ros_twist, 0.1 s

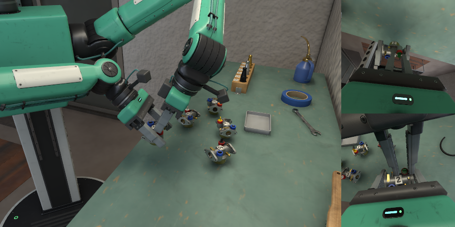R 452 332 102, 42 59 -69, 82 -58 0, 70. L 462 320 138, -27 -37 -89, 82 -58 0, 20. Camera 991 115 495, -79 35 -50, 40 92 1

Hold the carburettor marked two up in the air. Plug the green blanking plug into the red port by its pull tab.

right_twist: {linear: {x: 0.000, y: 0.000, z: -0.080}, angular: {x: 0.00, y: 0.00, z: 0.00}}
right_gripper: {position: 0.060}
left_twist: {linear: {x: 0.016, y: 0.028, z: 0.060}, angular: {x: 0.00, y: 0.00, z: 0.00}}
left_gripper: {position: 0.020}
